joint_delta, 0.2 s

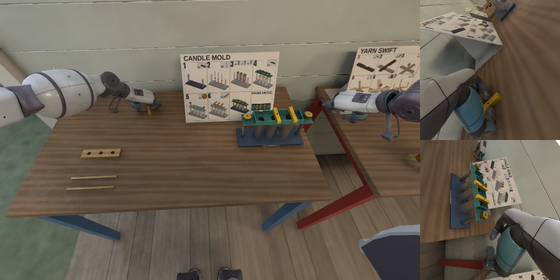R joints 45 92 -60 117 60 -27 -13, 556 -517 174, 34 -33 -88, 71 71 0, 8, tips 24 38 133, 26 78 135, 9 54 93. L joints 80 44 -102 68 122 -31 -79, 798 273 1, 29 7 -95, -26 97 0, 11, tips 24 -36 133, 26 -80 134, 9 -54 92. Torso joints 565. Base. Head -3 55. Camera 103 -4 695, 57 -3 -82, -5 -100 0

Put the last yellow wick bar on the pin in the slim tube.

R501500501500500500500499t500500500i500500500m500500499 L500500500500499500499497t500498500i500503500m500501498 B500500500 E500500
